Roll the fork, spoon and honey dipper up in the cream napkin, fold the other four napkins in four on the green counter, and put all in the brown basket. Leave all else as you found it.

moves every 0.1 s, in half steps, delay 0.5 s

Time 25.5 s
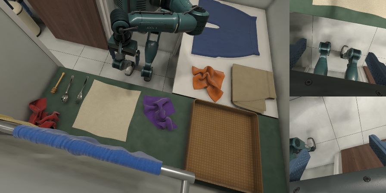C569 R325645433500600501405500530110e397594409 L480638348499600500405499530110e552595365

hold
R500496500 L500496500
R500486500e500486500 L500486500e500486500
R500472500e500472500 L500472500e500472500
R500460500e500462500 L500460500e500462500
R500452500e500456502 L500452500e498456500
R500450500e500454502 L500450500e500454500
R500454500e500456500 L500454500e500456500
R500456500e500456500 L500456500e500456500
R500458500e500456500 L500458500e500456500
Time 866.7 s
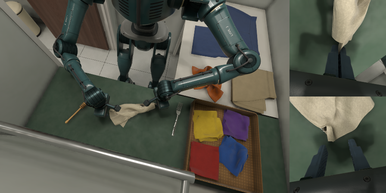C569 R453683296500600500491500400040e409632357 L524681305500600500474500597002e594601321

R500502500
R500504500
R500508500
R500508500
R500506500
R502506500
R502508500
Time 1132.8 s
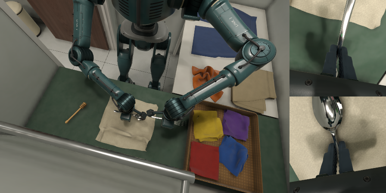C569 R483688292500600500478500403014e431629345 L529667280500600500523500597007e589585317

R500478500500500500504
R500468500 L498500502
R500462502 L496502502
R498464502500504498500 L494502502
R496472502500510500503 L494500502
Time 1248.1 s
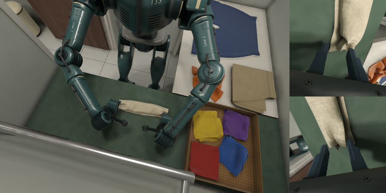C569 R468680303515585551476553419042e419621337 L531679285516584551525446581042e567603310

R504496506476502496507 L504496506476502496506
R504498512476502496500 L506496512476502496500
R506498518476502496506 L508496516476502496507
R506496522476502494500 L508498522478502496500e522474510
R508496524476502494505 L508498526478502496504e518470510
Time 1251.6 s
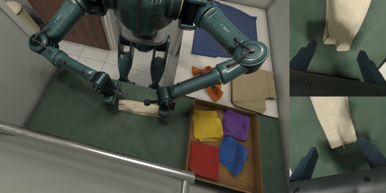C569 R469678308520598496481500402077e395619350 L533677293520598495526499596076e585587315

R502516498 L502514500
R504516498 L502514500
R504516498 L502512498
R502512498e502498498 L504510498
R502510500 L504506498
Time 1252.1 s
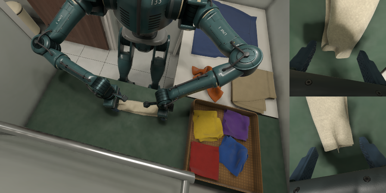C569 R469682306521598497486500401077e396621350 L534682293521598495524500597076e584590315

R502506500 L504504500
hold
hold
hold
R500500500 L500502500
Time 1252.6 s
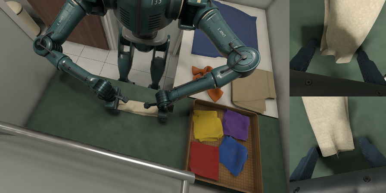C569 R470686306520598497487499401077e398622350 L534685293521598495524500597076e584591315

R500504500 L500504500
R500506500 L500506500
R500506500 L500506500
R500504500 L500504500
R500500500 L500500500
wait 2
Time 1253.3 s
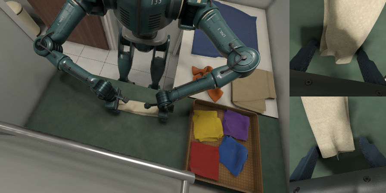C569 R470687306521598497487499401077e398622350 L535686293521598495524500597076e584592315

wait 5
L500502500
R500502500
R500502500500500500493 L500504500500500500494
R502502500
hold
L500502502
R500502500500500500494 L500502502502502500493
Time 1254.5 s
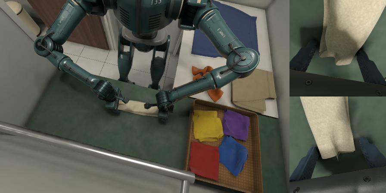C569 R470687306521598496487499401077e398622350 L535686293521598495524500597076e584592315

hold
R500500500500500500493 L500502504502500500493
hold
hold
R500502500
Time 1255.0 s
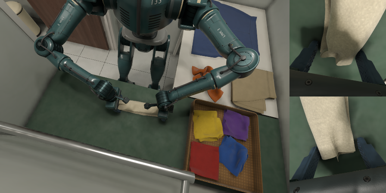C569 R470688306521598497487499401066e398623350 L534686293521598494524501597066e584592314

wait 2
R500502500500500500490 L502504500500500500490
R500502500500500500490 L502504500500500500490
L500502502
R502502496500500500503
R500502498500500500494 L500502500502500500495
R502500500500500498490
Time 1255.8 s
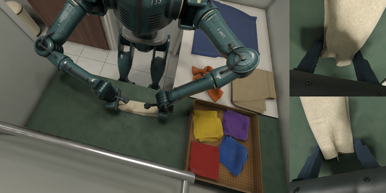C569 R470688306521598497487499401057e398623350 L534686293520598495524500597057e584592315

hold
R500500498498500500503
R500502498498500500496 L500502502500500498492
R500502500500500500500
R500502500500500500494
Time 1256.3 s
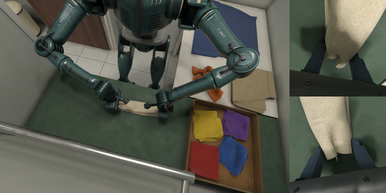C569 R470688306521598498487500401044e398623350 L534686293520598495524500597042e584592315

hold
R500502498500500500492 L500504500502500500493
hold
L502502502
R500500498
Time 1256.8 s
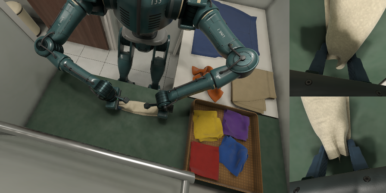C569 R470688306521598497487500401035e398623350 L534686293521598494524500597034e583592314

R500500498498500500494 L500502502500500500493
hold
R500502500500500500492 L500502502502500500493
hold
R500502500
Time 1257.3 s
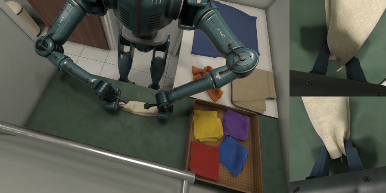C569 R470688306521598497487500401027e398623350 L534686293521598495524500597028e584592314

hold
hold
R500502500500500500496 L502502502500500500496
hold
R500502500500500500496 L502502500500500500497
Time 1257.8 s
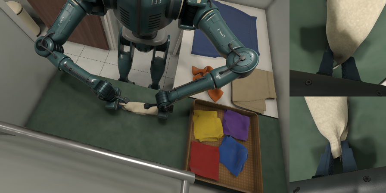C569 R470688306521598497487500401015e398623350 L534686293521598495524500597015e584593314

L500502500
R500502500500500502497 L500502500500500500497
hold
R500502500500500500497
hold
L502502498500500500497
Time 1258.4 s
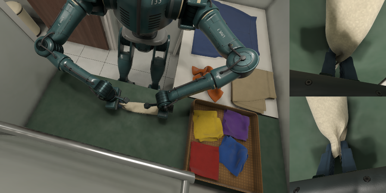C569 R470688306521598497487500401011e398623350 L534686293520598495524500597009e584593314

hold
hold
R500502498500500500505 L502502498500500500505
hold
R500498500 L502498498
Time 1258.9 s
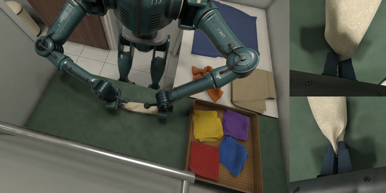C569 R470688306521598497487500401005e398623350 L534686293520598495524500597004e584593314

R500494500 L502494498
R500488500 L500488498
R498484500 L500484498
R498482500 L500482500
R500482498 L500482500
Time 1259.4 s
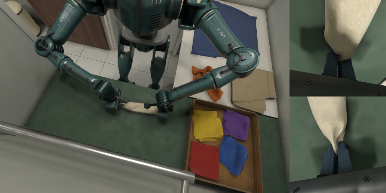C569 R470688306521598497487500401005e398623350 L534686293520598495524500597004e584592315

R500484498 L500482500
R500484500 L500484498
R500484502 L500484498
R500484500 L500484500
R500484500 L500486500
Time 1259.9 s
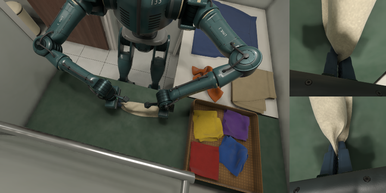C569 R470684306521598497487499401005e397621350 L534682293520598495524500597004e585590315

R500486500 L500488500
R498492500 L500490500
R498494500 L500494500
hold
hold
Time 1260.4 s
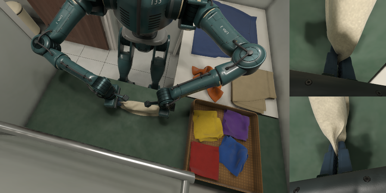C569 R470679306521598497487500401005e397619349 L534678293520598495524500597004e586588316

hold
hold
hold
hold
hold
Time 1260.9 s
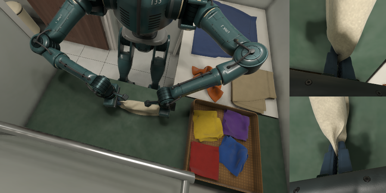C569 R470678306521598497487499401005e397619349 L534677293520598495524500597004e586588316

R502494500500502502500 L502492498500502500500
R504484502500506502500 L502484494
R506474500500508500500 L504476488500504500500
R506470500500508500500 L504470484500506500500
R508470500500508500500 L504468484500506500500
R508468498500510500500 L504470482500508500500e502482504
R508470498502510500500 L504472480500508500500e496482502
R510472498500510500500 L504472478502506498500
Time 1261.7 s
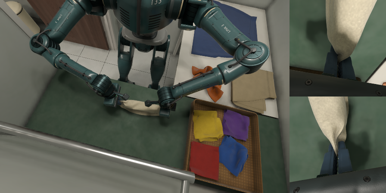C569 R471675306521598496483499401005e397618349 L535674292520598495526500597004e587586317

R510474496500510502500 L504474478500508500500
R510474496500510500500 L502474478500508500500
R510476494500508500500 L504476476500508500500
R508478492500508500500 L502476472500510500500
R510478492500510500500 L502478470500510500500
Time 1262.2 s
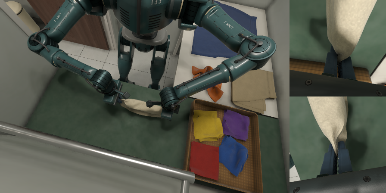C569 R473667305520598494475500403005e398615347 L536666287520598494532499595004e588582318

R510480492500510500500 L502480472500510500500
R508482490500508500500 L502482474500508500500
R508484490500508500500 L502486476500506500500
R506488492 L500490480498506500500
R504494496500504500500 L500494488
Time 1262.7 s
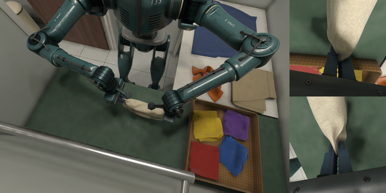C569 R476660304519598493466499406005e400612344 L537659280520598493540499592004e588580318

R502498498 L500496494500502500500
hold
hold
hold
hold
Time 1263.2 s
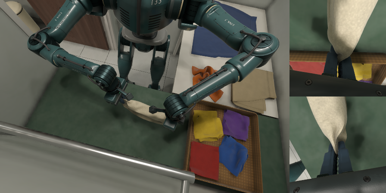C569 R478657301518598492461500408005e403610342 L537656274519598491545500589004e587580318

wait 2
B500500501
B500500502
B500500503
B500501503
B500501504
B500501504
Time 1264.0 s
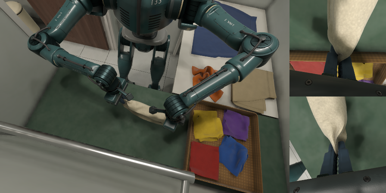C569 R478657301518598492460499408005e403610342 L537656274519598491545499589004e587580318

B500500505
B500500505
B500501506
B500501506
B500501507
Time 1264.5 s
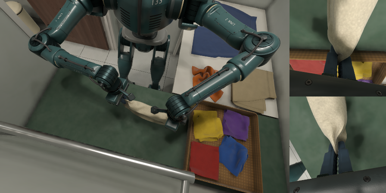C569 R480657301518598492462499408005e404610341 L539656274519598491544499590004e589580319

B500501507
B500501507
B500501507
B500501508
B500501508
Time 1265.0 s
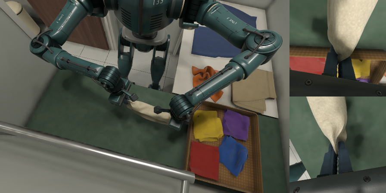C569 R482657300518598492464499407005e406610338 L543656275520598492542499591004e591580321

B500501509
B501501509
B501501509
B500501509
B500501509
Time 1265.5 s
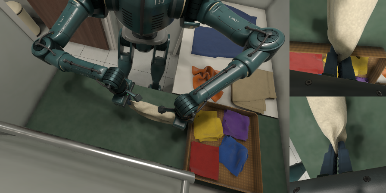C569 R486657300519598493466499406005e409610336 L547656276520598492539499592004e594580323

R500498500 B500501509
B500501509
B500501509
B500501508
B500501508
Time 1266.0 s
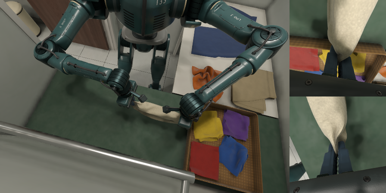C569 R490657299519598493470499405005e412610332 L552656278520598493536499593004e597580326

B500501508
B500501508
B500501508
B500501508
B500501508
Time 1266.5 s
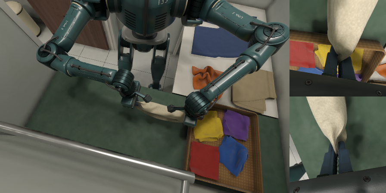C569 R495657298519598494473499404005e415610329 L557656279520598494533499594004e601580329

B500501507
B500500506
B500500505
B500501505
B500501505
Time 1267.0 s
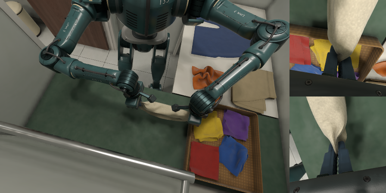C569 R498657298519598495476499403005e418610326 L561656281520598494530499595004e604580332

B500501505
B500500504
B500500503
B500500503
hold
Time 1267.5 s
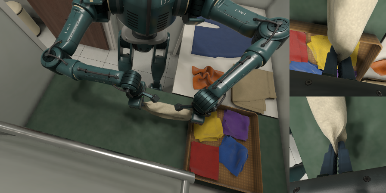C569 R501657298519598495478499403005e420610325 L565656282521598495528499596004e605580334

B500500502
hold
hold
hold
B500501501
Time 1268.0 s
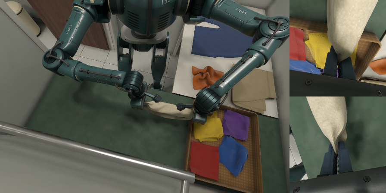C569 R503657298519598495479499402005e421610324 L566656283521598495527499596004e606580335

B500501502
B500500503
B500500503
B501500504
B501501505
B500501505
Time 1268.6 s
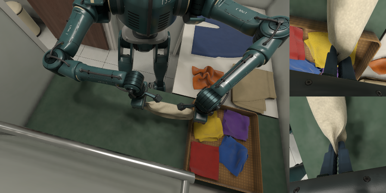C569 R503657298520598495479499402005e422610323 L567656283521598495527499596004e607580336

B500501505
B500501506
B500501507
B500501508
B500500508
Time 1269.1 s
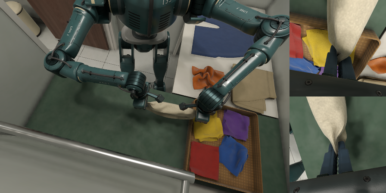C569 R505657298520598496481500402005e423610322 L569656284521598495525499597004e608580337

B500500508
B500501508
B500502508
B500501508
B500501509
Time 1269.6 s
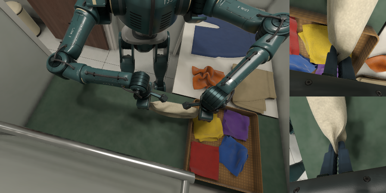C569 R509657298520598496484499401005e426610319 L573656286521598496523499597004e611580340

B500501509
B500501509
B500501509
B500501509
B500501508
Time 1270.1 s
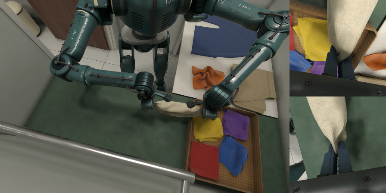C569 R513657298520598497487500401005e430610317 L577656288521598497519499598004e613580343

B500501508
B500501508
B500501507
B500501507
B500501507
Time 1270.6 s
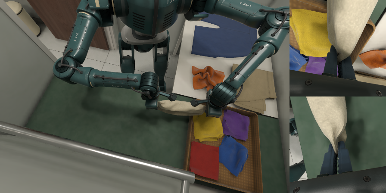C569 R517657298520598497490499400005e433610314 L582656290521598497516499599004e616580347

B500501506
B501500505
B501500505
B500500504
B500501503
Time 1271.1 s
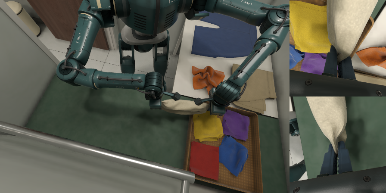C569 R521657299520598498493499400005e436610312 L586656292521598498513499599004e618580350

B500501503
hold
B500500502
hold
hold
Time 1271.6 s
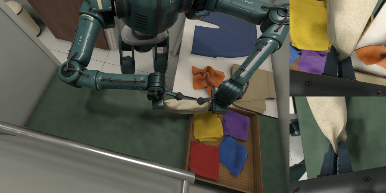C569 R523657299520598498494499400005e438610311 L588656294521598498512499599004e619580352

hold
hold
hold
hold
hold
hold
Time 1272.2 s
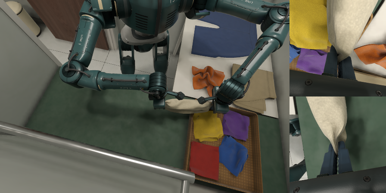C569 R524657299520598499495499400005e439610311 L589656294521598498511499599004e620580353

hold
hold
hold
hold
hold
hold
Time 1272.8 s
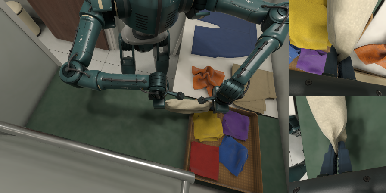C569 R524657299520598499495499400005e439610311 L589656294521598498511499599004e620580353

hold
hold
hold
hold
hold
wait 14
